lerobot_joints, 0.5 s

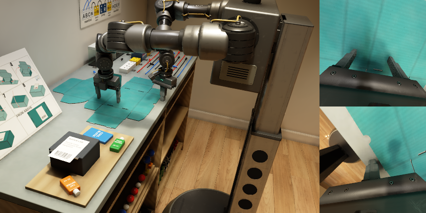R joints 86 9 -117 119 -67 -16 126, 364 -93 13, 0 0 -100, 95 -32 0, 0. L joints 84 2 -113 60 -57 12 62, 597 27 16, 0 -20 -98, -100 0 0, 90. Torso joints 795. Base. Camera 49 1160 663, 22 -85 -47, -95 -29 8
{"right_j1.pos": 86.1, "right_j2.pos": 8.8, "right_j3.pos": -117.1, "right_j4.pos": 118.7, "right_j5.pos": -67.1, "right_j6.pos": -16.4, "right_j7.pos": 125.9, "right_grip.pos": 0, "left_j1.pos": 84.3, "left_j2.pos": 2.0, "left_j3.pos": -112.6, "left_j4.pos": 60.4, "left_j5.pos": -56.9, "left_j6.pos": 11.7, "left_j7.pos": 62.2, "left_grip.pos": 82, "t1.pos": 794.6, "forward.pos": 0.0, "left.pos": 0.0, "turn_left.pos": 0.0}

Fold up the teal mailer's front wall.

{"right_j1.pos": 87.1, "right_j2.pos": 9.7, "right_j3.pos": -116.3, "right_j4.pos": 116.9, "right_j5.pos": -67.0, "right_j6.pos": -14.4, "right_j7.pos": 123.4, "right_grip.pos": 0, "left_j1.pos": 83.1, "left_j2.pos": 1.4, "left_j3.pos": -113.3, "left_j4.pos": 58.8, "left_j5.pos": -55.9, "left_j6.pos": 11.6, "left_j7.pos": 61.4, "left_grip.pos": 82, "t1.pos": 793.8, "forward.pos": 0.0, "left.pos": 0.0, "turn_left.pos": 0.0}
